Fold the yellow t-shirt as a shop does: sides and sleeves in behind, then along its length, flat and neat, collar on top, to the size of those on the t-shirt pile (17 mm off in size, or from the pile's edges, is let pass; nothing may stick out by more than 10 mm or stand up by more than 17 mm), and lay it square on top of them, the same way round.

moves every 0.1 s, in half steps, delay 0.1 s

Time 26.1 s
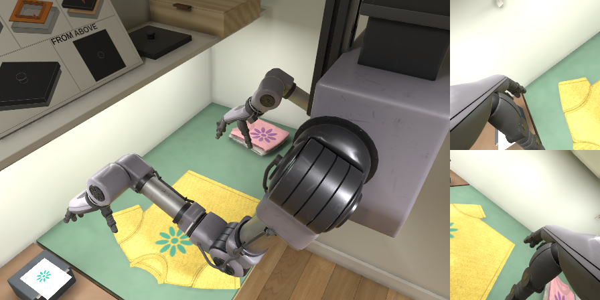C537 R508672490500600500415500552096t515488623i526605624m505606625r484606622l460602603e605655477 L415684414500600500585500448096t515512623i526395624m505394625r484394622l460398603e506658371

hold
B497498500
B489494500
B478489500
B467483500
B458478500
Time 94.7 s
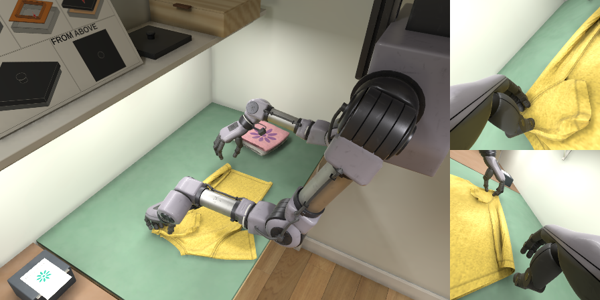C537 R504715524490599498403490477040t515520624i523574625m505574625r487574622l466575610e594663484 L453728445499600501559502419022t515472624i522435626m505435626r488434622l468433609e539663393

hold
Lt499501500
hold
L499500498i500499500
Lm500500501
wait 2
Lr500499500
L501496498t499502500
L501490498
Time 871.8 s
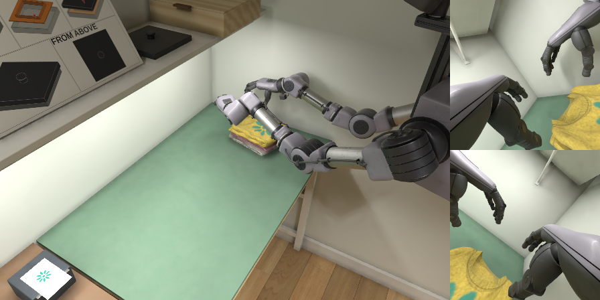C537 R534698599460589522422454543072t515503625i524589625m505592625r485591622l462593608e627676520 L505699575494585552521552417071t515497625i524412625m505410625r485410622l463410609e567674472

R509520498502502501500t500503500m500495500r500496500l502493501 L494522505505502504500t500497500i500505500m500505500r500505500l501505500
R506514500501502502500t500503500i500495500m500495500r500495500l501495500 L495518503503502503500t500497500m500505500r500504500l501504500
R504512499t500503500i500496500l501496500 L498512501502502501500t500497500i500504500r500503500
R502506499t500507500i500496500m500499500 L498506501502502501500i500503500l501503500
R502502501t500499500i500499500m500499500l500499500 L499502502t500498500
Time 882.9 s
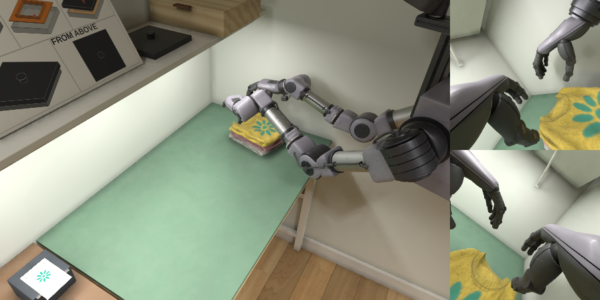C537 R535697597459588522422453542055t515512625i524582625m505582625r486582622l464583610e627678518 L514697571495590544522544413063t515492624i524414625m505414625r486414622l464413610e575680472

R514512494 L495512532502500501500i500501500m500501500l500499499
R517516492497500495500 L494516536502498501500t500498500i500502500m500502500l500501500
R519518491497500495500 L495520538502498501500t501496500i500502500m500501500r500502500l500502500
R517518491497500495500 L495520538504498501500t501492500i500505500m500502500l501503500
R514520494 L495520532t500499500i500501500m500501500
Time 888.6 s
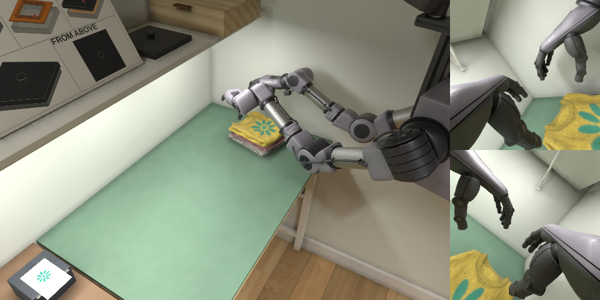C537 R537691594463591520420458542073t515503625i524591626m505591625r485591622l463591608e626678517 L514691573495590544522544413078t515500625i525407625m505407625r485407622l463409608e574676474

Rt500495500i500505500m500505500r500505500l499504498 L502496499t500504500i500496500m500495500r500495500l499497499
R500496500t500493500i501507500m500507500r499507500l499504498 L501496498t500506500i501494500m500493500r499494500l499495498
R500498500t500490499m500510500r499509500l499506498 Lt501509499i501492500m500490500r499490500l498493497
Rt500491498i501509499m500510500r499508500l499506498 L500500500t501508499m500492500l499494497
Rr499507499 Li500496499r500495499
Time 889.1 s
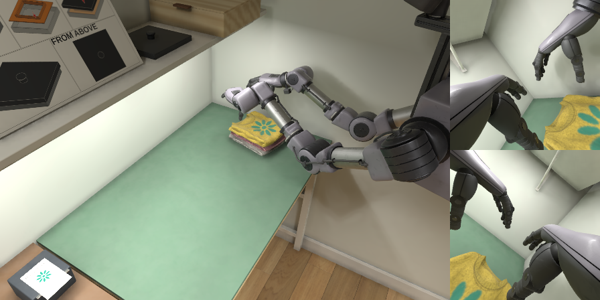C537 R536690594463591520420458542091t515494625i525599626m505600625r484600622l462596606e626677518 L514689572495590544522544413094t515508624i525399625m505398625r484399622l461402605e574677474

Rl499503498
hold
B496500500
B485500500
B469500500
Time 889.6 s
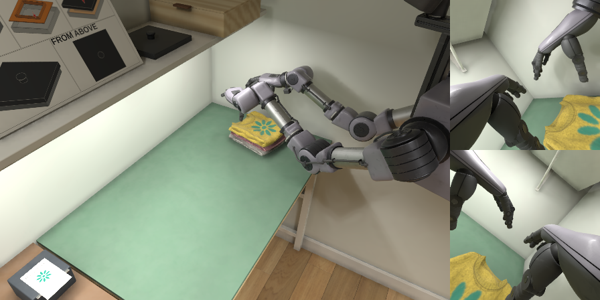C537 R536689594462591520420458542096t515488623i526605625m505606625r484607621l461599605e626677517 L514689572495590544522544413096t515512623i526395624m505394625r484394621l460398603e575677474

B457500500
B453500500
B459500499
B472500499
hold
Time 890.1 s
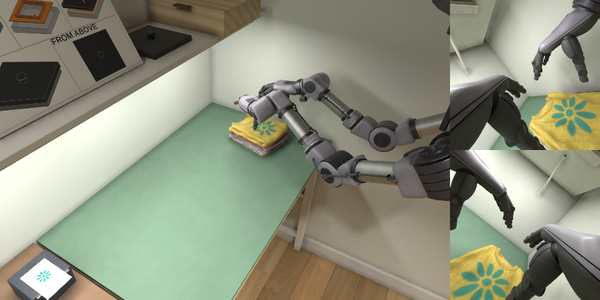C537 R551690578463591519420458542096t515488623i526605625m505606625r484607621l461599605e640677502 L529690556495590543522543413096t515512623i526395624m505394625r484394621l460398603e589677458

hold
hold
hold
hold
hold
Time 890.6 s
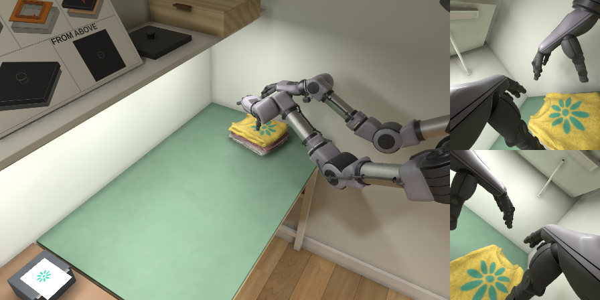C537 R552689577462591520420458542096t515488623i526605625m505606625r484607621l461599605e642677500 L530689555495590544522544413096t515512623i526395624m505394625r484394621l460398603e590677457

hold
hold
hold
hold
hold
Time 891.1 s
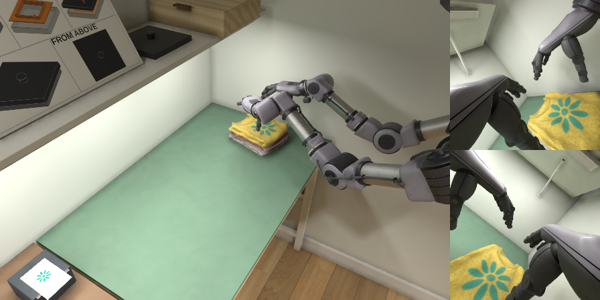C537 R553690577463591520420458542096t515488623i526605625m505606625r484607621l461599605e642677500 L530689555495590544522544413096t515512623i526395624m505394625r484394621l460398603e590677457

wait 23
B499500500
B491500500
B476500500
B460500500
B449500500
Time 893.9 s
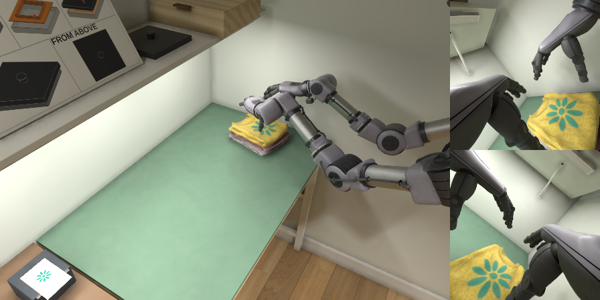C537 R556689573462591520420458542096t515488623i526605625m505606625r484607621l461600604e645677497 L534689551495590544521544413096t515512623i526395624m505394625r484394621l460398603e593677453

B445500500
B445500501
B450500501
B462500500
B477500500
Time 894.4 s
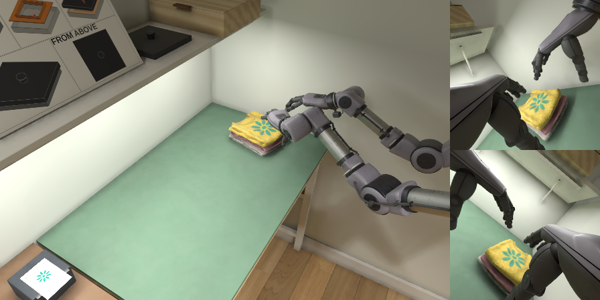C537 R576690550463591519420458542096t515488623i526605625m505606625r484607621l461600604e664677476 L554690528495590543522543413096t515512623i526395624m505394625r484394621l460398603e612677432

hold
hold
hold
hold
hold
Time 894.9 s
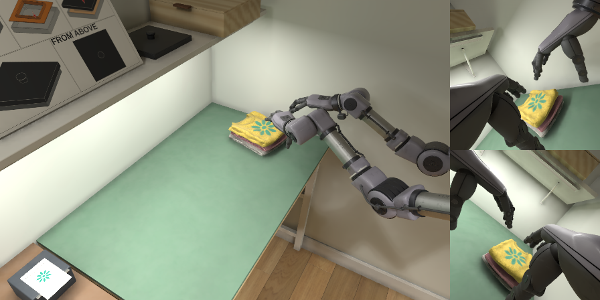C537 R578689548462591520420458542096t515488623i526605625m505606625r484607621l461601604e667677472 L556689527495590544522544413096t515512623i526395624m505394625r484394621l460398603e616677428

hold
hold
hold
hold
hold
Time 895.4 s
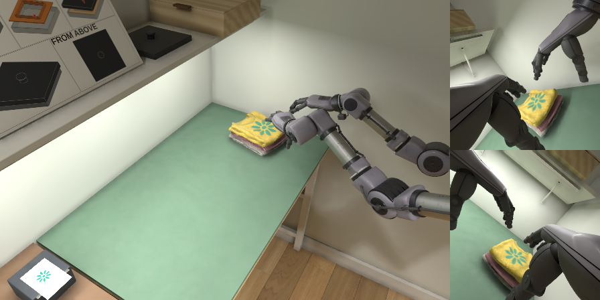C537 R578690548463591520420458542096t515488623i526605625m505606625r484607621l461601604e667677472 L556689526495590544522544413096t515512623i526395624m505394625r484394621l460398603e616677428

hold
hold
hold
hold
hold
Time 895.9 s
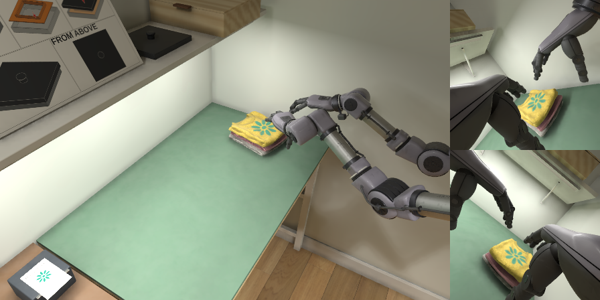C537 R578690548463591520420458542096t515488623i526605625m505606625r484607621l461601604e667677472 L556689526495590544522544413096t515512623i526395624m505394625r484394621l460398603e616677428

hold
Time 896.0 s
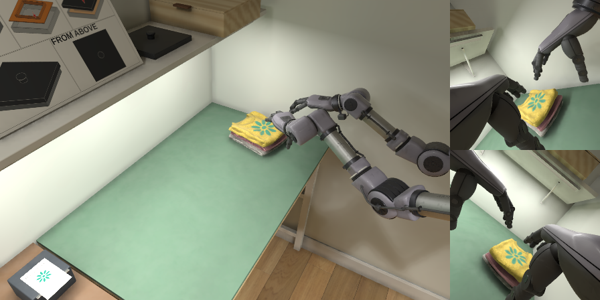C537 R578690548463591520420458542096t515488623i526605625m505606625r484607621l461601604e667677472 L556689526495590544522544413096t515512623i526395624m505394625r484394621l460398603e616677428

hold
hold
hold
hold
hold
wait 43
done
